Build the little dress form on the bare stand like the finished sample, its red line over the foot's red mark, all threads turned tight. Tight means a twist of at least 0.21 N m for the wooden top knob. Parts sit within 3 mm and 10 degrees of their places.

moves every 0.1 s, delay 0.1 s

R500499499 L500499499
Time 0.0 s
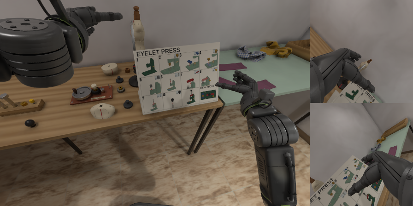C546 R559566343445509583583494556081t513490603i518589604m503590605r489590602l476588586e584622250 L467520344561503579579497439081t513510603i518411604m503411605r489410602l476412586e389512273

R500498499 L500498499
R500494499e500495500 L500494499e500495500
R500489499e500489500 L500488499e500489501
R500482499e500482499 L500481498e500481501
R500476499e500476500 L500476498e500476500
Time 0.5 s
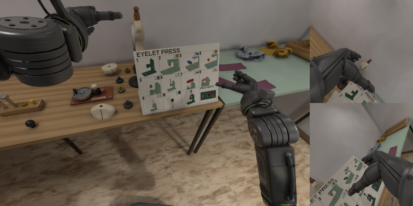C546 R559566343445510583583494556081t513490603i518589604m503590605r489590602l476588586e584621250 L467520344561503579579497439081t513510603i518411604m503411605r489410602l476412586e389511273

R500470499e500472503 L500470498e500473500
R500466499e501470506 L500466499e500471499
R500467499e501471504 L500467499e500471500
R500468499e500471503 L500468499e500471500
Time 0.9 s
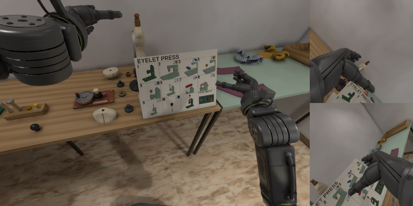C546 R559565343445510583583494556081t513490603i518589604m503590605r489590602l476588586e584622251 L466519344561503579579497439081t513510603i518411604m503411605r489410602l476412586e389512273

R500470499e500471501 L500470499e500471500
R500470499e500472501 L500471499e500471500
R500473499e500473499 L500473498e501472501
R500473499e500473499 L500473498e501473501
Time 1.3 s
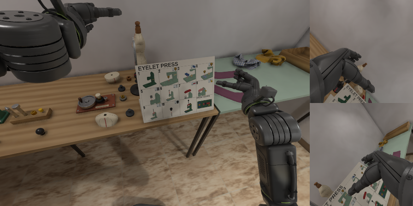C546 R559564343445510583583494556081t513490603i518589604m503590605r489590602l476588586e584622251 L466518344561503579579497439081t513510603i518411604m503411605r489410602l476412586e389512273

R500472499e500473500 L500472498e500473501
R500472498e500473499 L500472499e500473501
R500472498e500473500 L500472499e501472501
R500473499e500473500 L500473499e501472501
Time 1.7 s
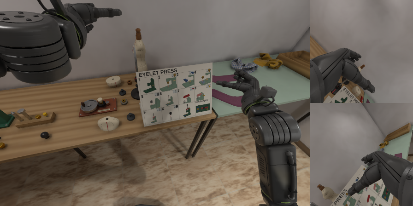C546 R559564343445510583583494556081t513490603i518589604m503590605r489590602l476588586e584622251 L466518344561503579579497439081t513510603i518411604m503411605r489410602l476412586e389512273

R500472499e500473500 L501473499e501472501
R500472499e500472501 L501472499e500472501
R500471499e500473501 L500471499e500473501
R500472499e500473500 L500472498e500473500
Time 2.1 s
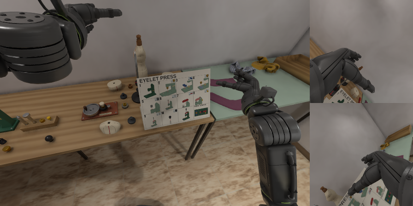C546 R559564343445510583583494556081t513490603i518589604m503590605r489590602l476588586e584622251 L467519344562503579579497439081t513510603i518411604m503411605r489410602l476412586e389512273

R500473499e499473499 L500473498e500473501
R500474499e499473498 L500473498e500472501
R501475498e499473496 L500475499e500473502
R501479498e499476494 L500479499e500475502
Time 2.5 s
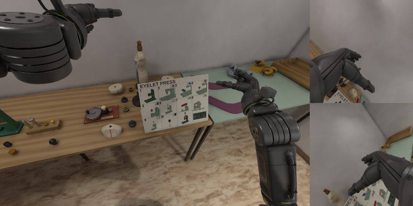C546 R559565343445510583583494556081t513490603i518589604m503590605r489590602l476588586e584622251 L467519344562503579579497439081t513510603i518411604m503411605r489410602l476412586e389512273

R500485499e499483496 L500485499e500482502
R500492499
hold
hold
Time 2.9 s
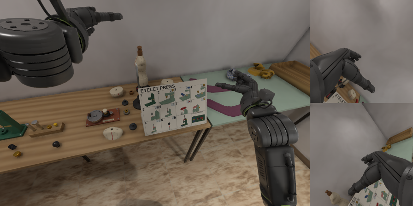C546 R559566343445510583583494556081t513490603i518589604m503590605r489590602l476588586e584622249 L467520344562503579579497439081t513510603i518411604m503411605r489410602l476412586e389512274

hold
B502499501
L500499498 B508497504
B517495509
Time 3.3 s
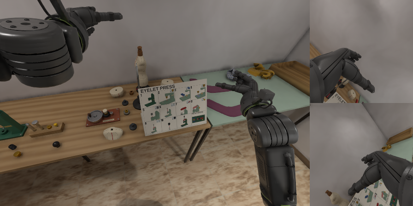C546 R559566343445509583583494556081t513490603i518589604m503590605r489590602l476588586e584622249 L467520344561503579579497439081t513510603i518411604m503411605r489410602l476412586e389512274

B526493514
B534491518
B541489521
B547487524
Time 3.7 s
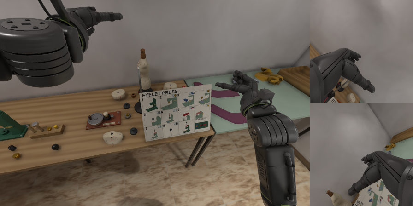C546 R559566343445510583583494556081t513490603i518589604m503590605r489590602l476588586e583622248 L467520344561503579579497439081t513510603i518411604m503411605r489410602l476412586e389512273

B551485527
B555485529
B558484530
B560484531
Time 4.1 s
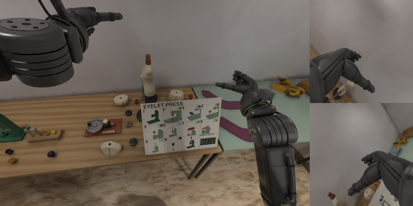C546 R559566343445509583583494556081t513490603i518589604m503590605r489590602l476588586e583622246 L467520344561503579579497439081t513510603i518411604m503411605r489410602l476412586e388512272

B559484531
B558485530
B555485529
B551486527
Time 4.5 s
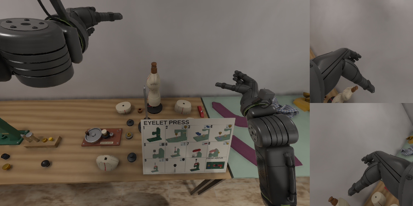C546 R559566343445510583583494556081t513490603i518589604m503590605r489590602l476588586e583622245 L467520344561503579579497439081t513510603i518411604m503411605r489410602l476412586e388512271

B546487525
B541489521
B534490518
B526492513
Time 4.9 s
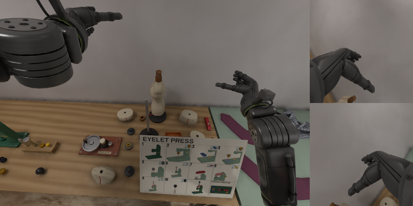C546 R559566342445510583583494556081t513490603i518589604m503590605r489590602l476588586e583622246 L466520344562503579579497439081t513510603i518411604m503411605r489410602l476412586e388512271

B517495509
B509498505
hold
hold
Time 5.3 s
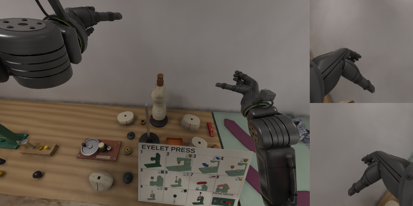C546 R559566342445510583583494556081t513490603i518589604m503590605r489590602l476588586e583622248 L466520343561503579579497439081t513510603i518411604m503411605r489410602l476412586e388512272

hold
hold
hold
hold
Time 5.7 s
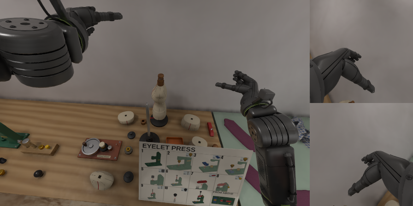C546 R559566343445510583583494556081t513490603i518589604m503590605r489590602l476588586e584622250 L467520344561503579579497439081t513510603i518411604m503411605r489410602l476412586e389512273

hold
hold
Re505497500
Re526486497
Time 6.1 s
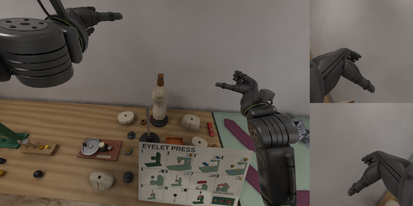C546 R559566343445510583583494556081t513490603i518589604m503590605r489590602l476588586e584622250 L467520344561503579579497439081t513510603i518411604m503411605r489410602l476412586e389512273

Re547471495
Re560458494
Re562449496
Re558443498
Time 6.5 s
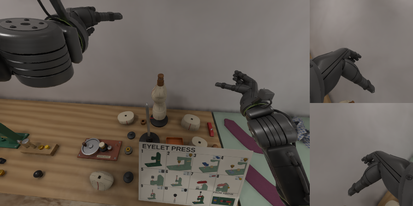C546 R559566343445509583583494556081t513490603i518589604m503590605r489590602l476588586e595615248 L467520344562503579579497439081t513510603i518411604m503411605r489410602l476412586e389512273

Re552439500
R500499499e544437502
Re536438503
Re529441504
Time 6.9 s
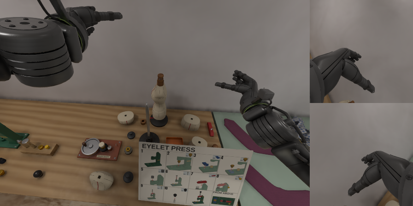C546 R559566343445509583583494556081t513490603i518589604m503590605r489590602l476588586e613596248 L467520344561503579579497439081t513510603i518411604m503411605r489410602l476412586e389512273

Re522446504
Re517452504
Re511464503
hold
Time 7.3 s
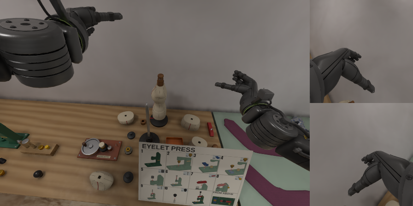C546 R559566343445509583583494556081t513490603i518589604m503590605r489590602l476588586e621578250 L467520344561503579579497439081t513510603i518411604m503411605r489410602l476412586e389512273

hold
hold
hold
hold
B501500503
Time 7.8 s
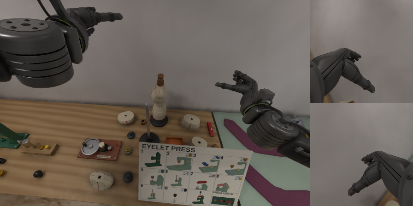C546 R559566343445509583583494556081t513490603i518589604m503590605r489590602l476588586e623573250 L467520344561503579579497439081t513510603i518411604m503411605r489410602l476412586e389512273

B504500515
B510501533
B515501549
R498501502 B517501556
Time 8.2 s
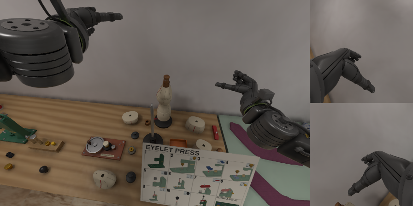C546 R559566344445509583583494556081t513490603i518589604m503590605r489590602l476588586e623573248 L466520344561503579579497439081t513510603i518411604m503411605r489410602l476412586e389512276

B515501553
B512501542
B507501524
hold
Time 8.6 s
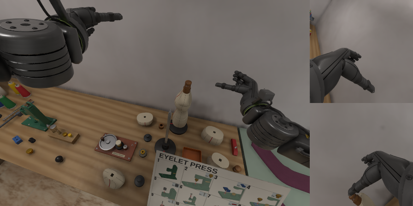C547 R559567343445510583583494556081t513490603i518589604m503590605r489590602l476588586e623573247 L467521344562503579579496439081t513510603i518411604m503411605r489410602l476412586e389512273

hold
hold
hold
hold
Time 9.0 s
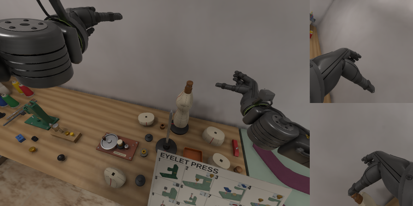C546 R559566343445509583583494556081t513490603i518589604m503590605r489590602l476588586e623573250 L467520344562503579579497439081t513510603i518411604m503411605r489410602l476412586e388512274

hold
hold
hold
hold
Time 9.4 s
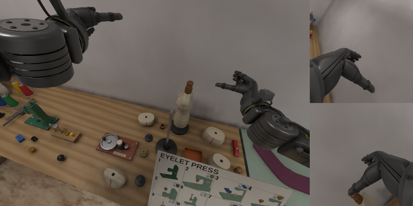C546 R559566343445510583583494556081t513490603i518589604m503590605r489590602l476588586e623573250 L467520344561503579579497439081t513510603i518411604m503411605r489410602l476412586e389512273

hold
hold
hold
Rt500497499i500504498m500501499
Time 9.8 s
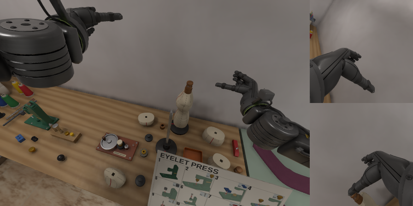C546 R559566343445510583583494556081t513490603i518589604m503590605r489590602l476588586e623573250 L467520344561503579579497439081t513510603i518411604m503411605r489410602l476412586e389512273

Rt500490495i500511494m500507496r500504498l500502499
Rt500484491i500516491m500514492r500508495l499506496
Rt499484488i500520486m500514491r500516490l498513490
Rt498489490i500513490m500513490r500517488l498514487
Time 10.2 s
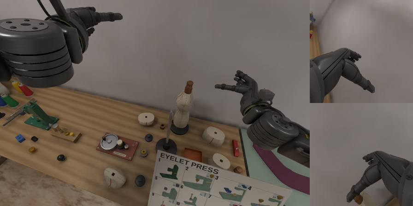C546 R559566343445509583583494556081t513477597i518599600m503599600r489595599l476592583e623573250 L467520344561503579579497439081t513510603i518411604m503411605r489410602l476412586e389512273

Ri500509492m500509493r500512491l499509491
Rt501497497i500505494r500506495l500505495
Rl500503496
Ri500503495m500501499r500501499l499503496
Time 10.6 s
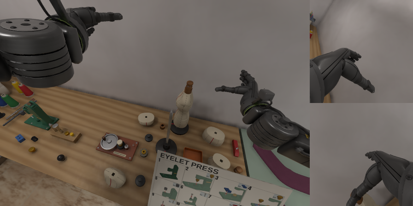C546 R559566343445510583583494556081t512469589i517610592m503610591r489610588l475603573e623573250 L467520344561503579579497439081t513510603i518411604m503411605r489410602l476412586e389512273

R500502500499499500500i500500499
R499517505496496497500
R499533511492491495500l500501499
R502545516492486494500
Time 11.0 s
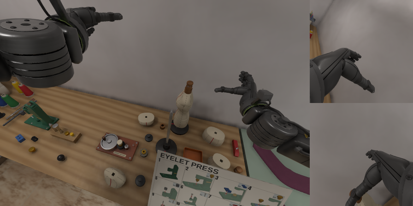C546 R559569344443512581581494558081t513469589i517610590m503611591r489611588l474605570e623573250 L467520344561503579579497439081t513510603i518411604m503411605r489410602l476412586e389512273

R505550517493481495500
R508551516495479496500e501506488
R511550515495477497500e498512491
R513551514495477496500e496517495
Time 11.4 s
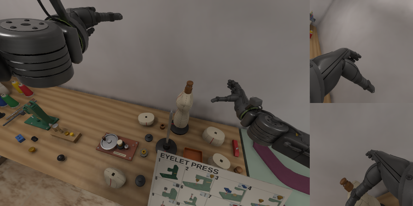C546 R560586350429521567567495574081t513469589i517610590m503611591r489611588l474606569e623574247 L467520344562503579579497439081t513510603i518411604m503411605r489410602l476412586e389512273

R515553514495479495500e495515503
R515554513493483491500e497504512
R515553511491487487500
R514548506490493483500
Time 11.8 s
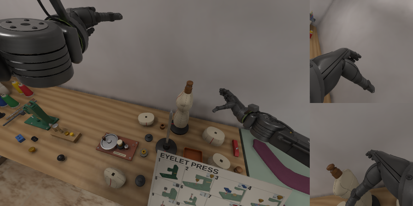C546 R564604354417531547548497588081t513469589i517610590m503611591r489611588l474606569e622578247 L466520344561503579579497439081t513510603i518411604m503411605r489410602l476412586e389512273

R514542500489498480500
R515535493489502479500
R516529488489505479500
R517524486489506480500
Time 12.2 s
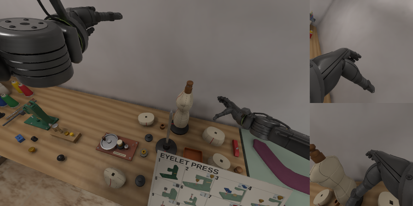C546 R569618354425553539545497589081t513469589i517610590m503611591r489611588l474606569e622572252 L467520344561503579579497439081t513510603i518411604m503411605r489410602l476412586e389512273

R518522487488507481500
R518521489488507481500
R518521491487507481500
R518522493487506481500
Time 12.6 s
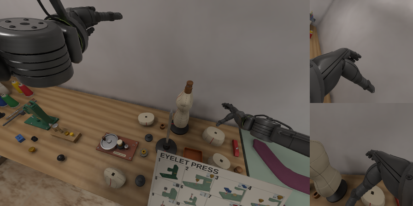C546 R576626351441572537551498586081t513469589i517610590m503611591r489611588l474606569e623567253 L467520344561503579579497439081t513510603i518411604m503411605r489410602l476412586e389512273

R518524494487506481500
R519528495487504481500
R519532495487503482500e493503519
R515536496489501485500
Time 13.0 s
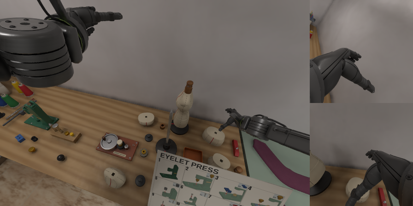C546 R583635349461588528556499583081t513469589i517610590m503611591r489611588l474606569e622567257 L467520344561503579579497439081t513510603i518411604m503411605r489410602l476412586e389512273

R511536498492501489500
R506526498
R502514499498500497500
hold
